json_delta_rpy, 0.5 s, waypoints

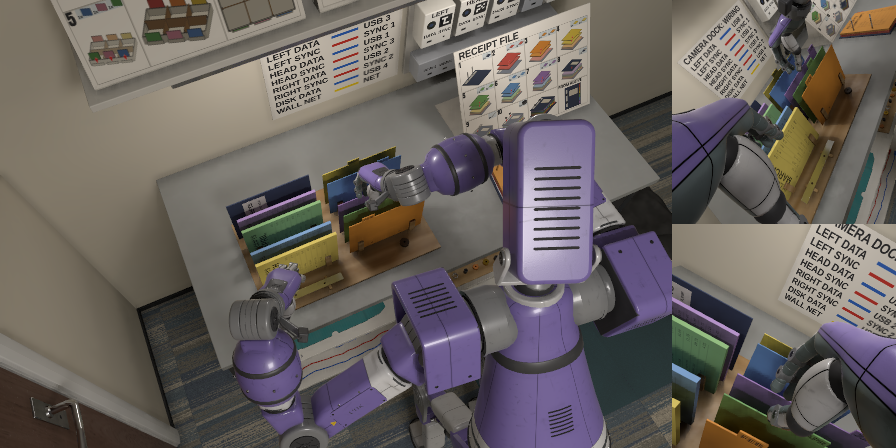R 479 182 209, 1 16 -99, 99 14 3, 13, tips 15 33 124, 24 61 126, 6 61 125, -10 41 66. L 240 419 302, 0 0 -100, -86 51 0, 96, tips 15 12 123, 21 -106 124, 4 -106 125, -13 -107 122. Base. Camera -191 412 1432, 45 -10 -89, -29 -96 -4

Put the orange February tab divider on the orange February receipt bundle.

{"right": {"position": {"x": 0.3, "y": 0.9, "z": -0.3}, "rotation": {"roll": -0.1, "pitch": 0.0, "yaw": 0.0}, "grip": 0.13, "thumb": {"thumb_x": 0.5, "thumb_y": 0.4, "thumb_z": -0.1}, "index": {"index_x": 0.0, "index_y": 0.2, "index_z": 0.0}, "middle": {"middle_x": 0.0, "middle_y": 0.1, "middle_z": 0.0}, "ring": {"ring_x": 0.0, "ring_y": 0.0, "ring_z": 0.1}}, "left": {"position": {"x": 0.2, "y": 0.6, "z": -0.7}, "rotation": {"roll": -0.2, "pitch": 0.0, "yaw": 0.4}}, "base": {"forward": 4.3, "left": -32.4, "turn_left": 0.0}}
